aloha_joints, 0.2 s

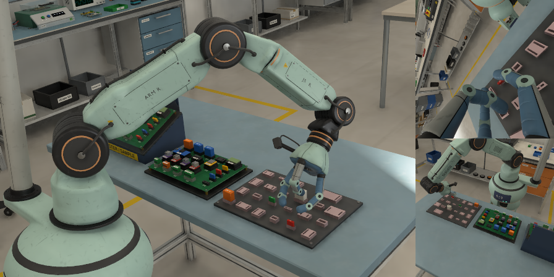R joints 31 51 77 -22 91 -28, 303 -319 76, -78 -2 -62, 62 7 -78, 38, tips 0 29 102, 23 13 146, -23 13 146. Torso joints 286. Base. Camera -528 -937 740, 62 66 -43, 69 -72 -9
[0.542, 0.887, 1.349, -0.385, 1.591, -0.485, 0.27, 0.000, 0.029, 0.102, 0.023, 0.013, 0.146, -0.023, 0.013, 0.146, 0.286, 0.000, 0.000, 0.000]

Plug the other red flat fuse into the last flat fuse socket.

[0.563, 0.808, 1.439, -0.348, 1.467, -0.503, 0.27, 0.000, 0.029, 0.102, 0.023, 0.013, 0.147, -0.023, 0.013, 0.146, 0.286, 0.000, 0.000, 0.000]
